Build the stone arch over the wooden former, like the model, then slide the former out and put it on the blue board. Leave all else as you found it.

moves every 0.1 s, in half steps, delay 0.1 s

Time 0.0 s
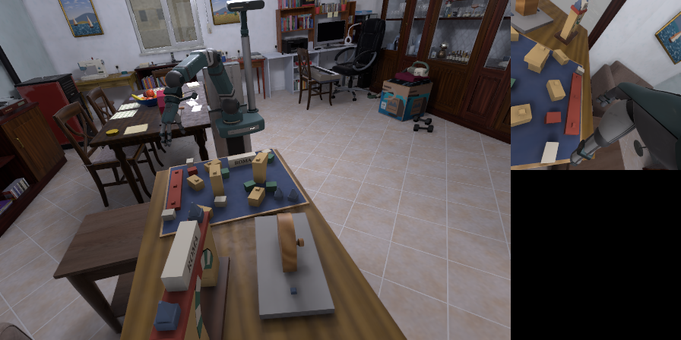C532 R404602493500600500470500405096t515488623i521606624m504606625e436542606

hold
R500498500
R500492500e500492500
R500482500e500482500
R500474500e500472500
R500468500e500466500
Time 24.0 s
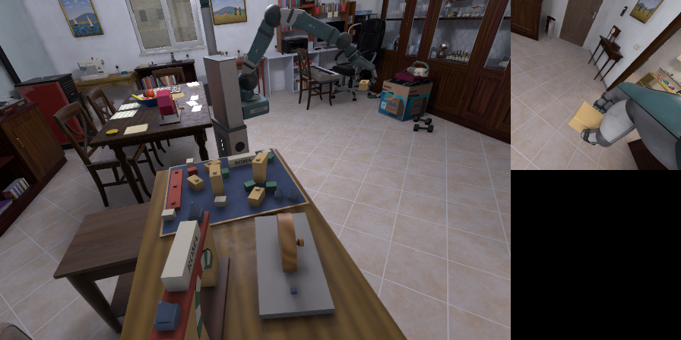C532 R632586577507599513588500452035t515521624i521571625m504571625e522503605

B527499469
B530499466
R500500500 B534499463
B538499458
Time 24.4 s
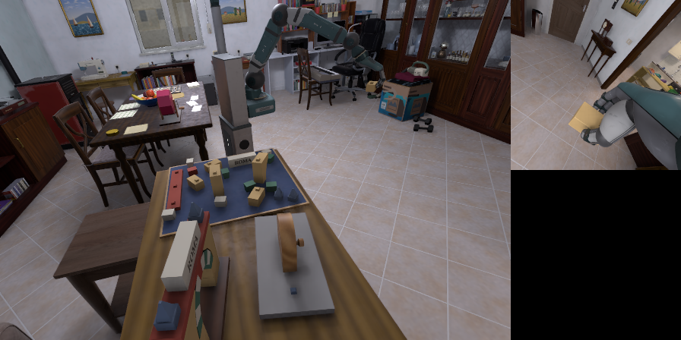C532 R638586567509599512583500444035t515521624i521571625m504571625e532503605

B541498454
B545498449
B548498447
B551497443
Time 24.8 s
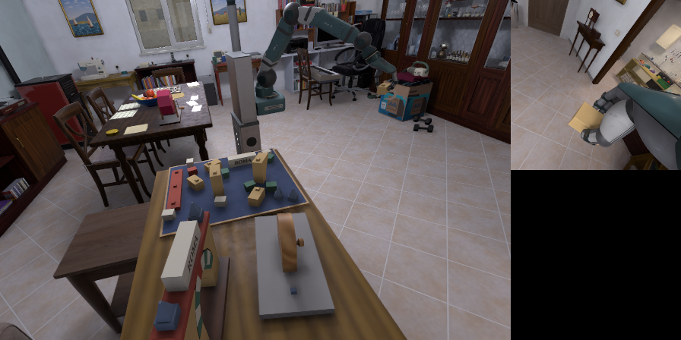C532 R647586551510599511575500433035t515521624i521571625m504571625e546503604

R501500497 B553497439
B556497438
B559496435
B562496430
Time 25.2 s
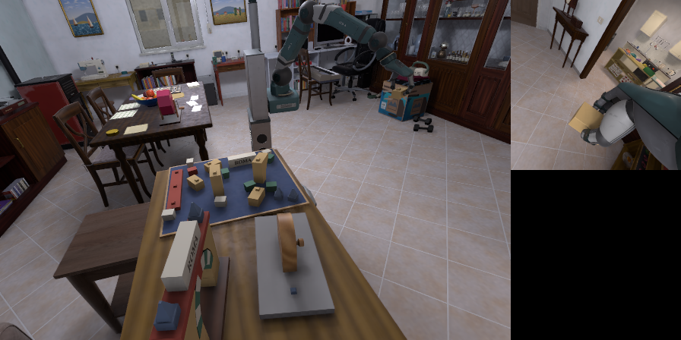C532 R654586529512599509561500421035t515521624i521571625m504571625e565503599

B563496429
B565495428
R497498500 B567495424
B569495424
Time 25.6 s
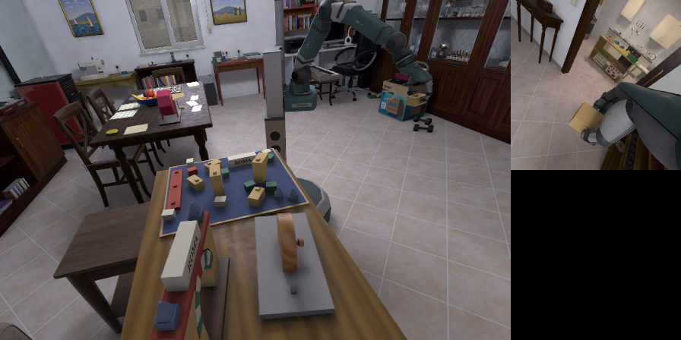C532 R657586501513599506543500409035t515521624i521571625m504571625e586503589

B571494422
B573494419
R499500497 B572494420
B574494419
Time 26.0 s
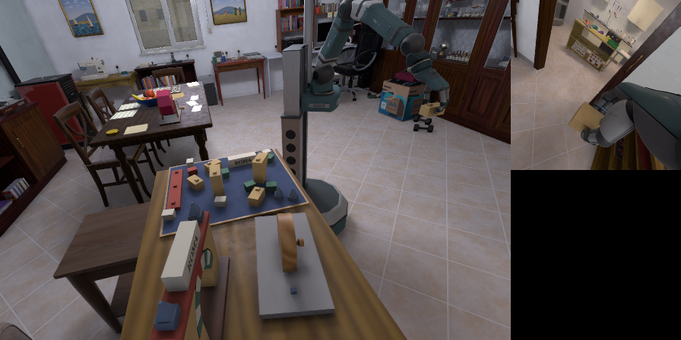C532 R654586470514599503519500402035t515521624i521571625m504571625e606503572

B574494418
B575494417
B575493416
B576493416
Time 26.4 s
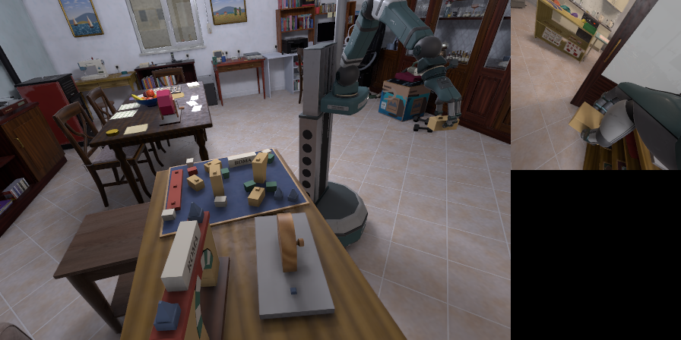C532 R641586435515599498491500400035t515521624i521571625m504571625e625503544

B575493418
B575493418
B574493419
B574494420
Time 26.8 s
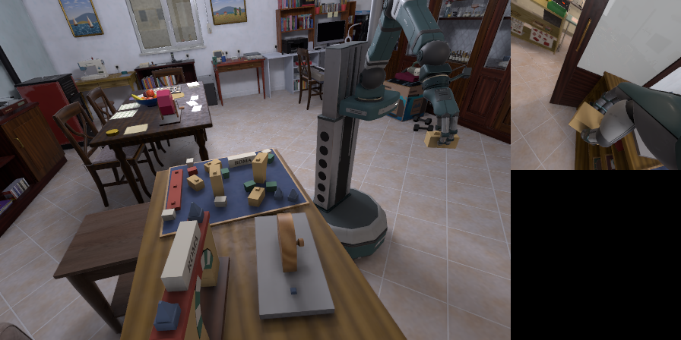C532 R623586411514599495468500405035t515521624i521571625m504571625e632503524

B572494423
B571494424
B570494425
B568495428
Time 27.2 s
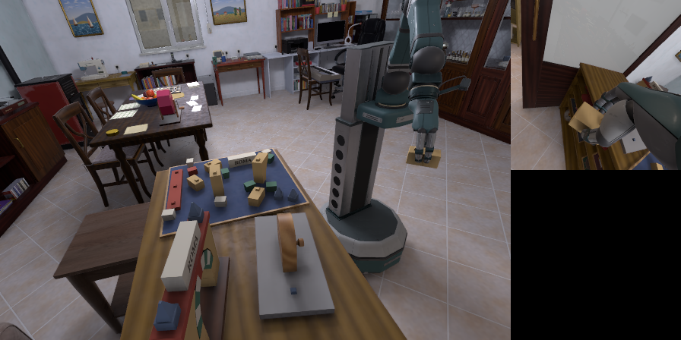C532 R594586389512599491442500418035t515521624i521571625m504571625e635503491

B566495430
B565495432
B563496434
Rt503520496i499487497 B560496437
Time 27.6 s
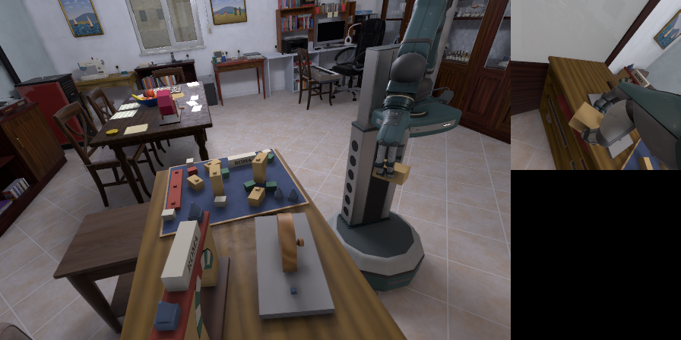C532 R567586377510599489425500434035t515521624i521571625m504571625e631503467

R500498500 B557496439
B555497443
B552497448
B550498449
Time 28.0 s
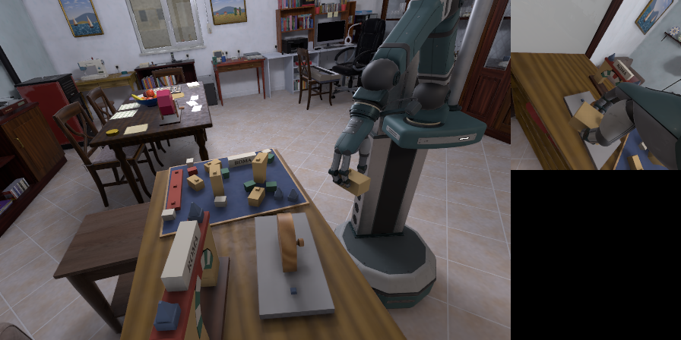C532 R545586372508599487415500448034t516522624i521571625m504571625e625503453

B547498452
B543498455
R501498501 B540499458
Rt501519495 B537499463
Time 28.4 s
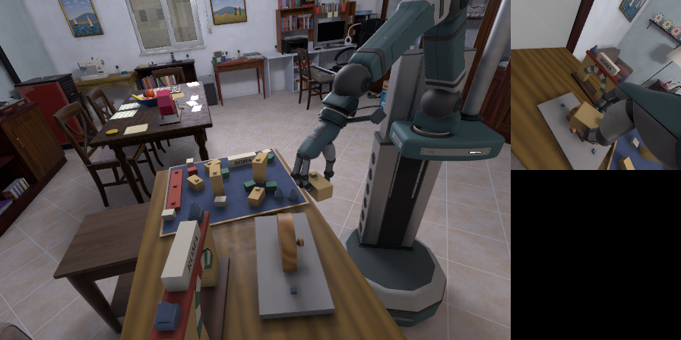C532 R524586370505599486407500462034t516522625i521571625m504571625e616503437

B533499466
B530499469
B526500474
B522500478
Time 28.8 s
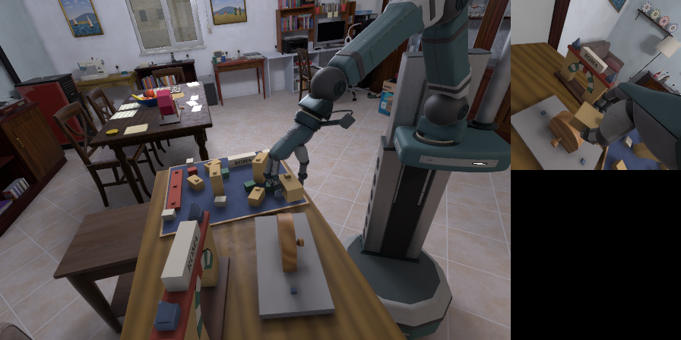C532 R509586372504599486404500473034t516522624i521571625m504571625e608503427

B518500480
R502498501 B515500483
R501498498 B511500488
Rt500519495m501494499 B507500491
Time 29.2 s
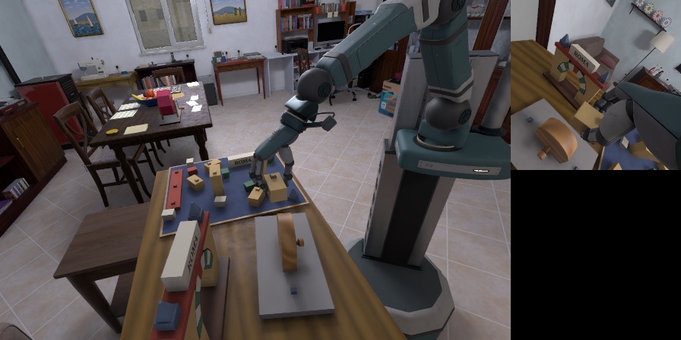C532 R501586372503599485402500479034t516522624i521571625m504571625e603503421

hold
hold
hold
hold
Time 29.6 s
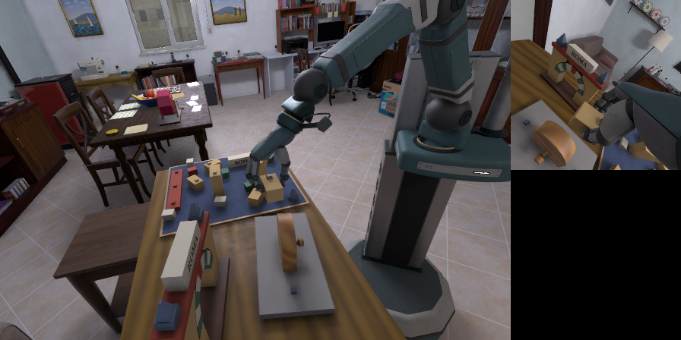C532 R500586372503599485402500480035t515522624i521571625m505572626e602503421

hold
hold
hold
hold
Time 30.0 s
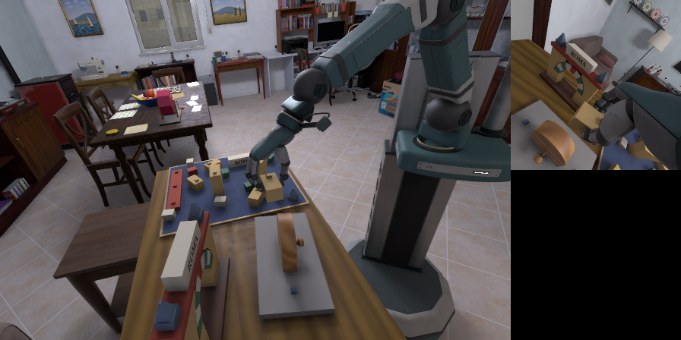C532 R500586372503599485402500480035t515522624i521571625m505572626e602503421

hold
B507500492
B521500475
R497502498 B534499459
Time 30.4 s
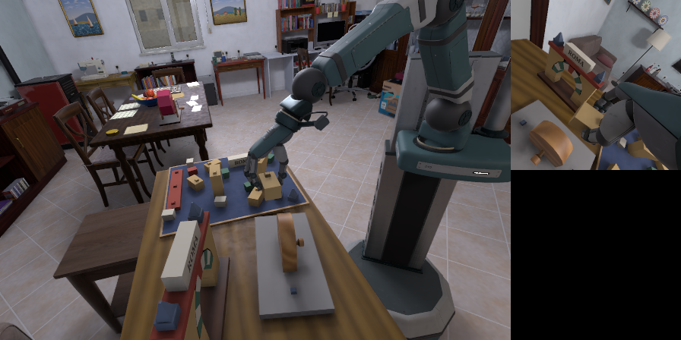C532 R498586375502599485402499483035t515522624i521571625m505572626e601503420

B541498452
B539499455
R501496503 B528499469
B512500486
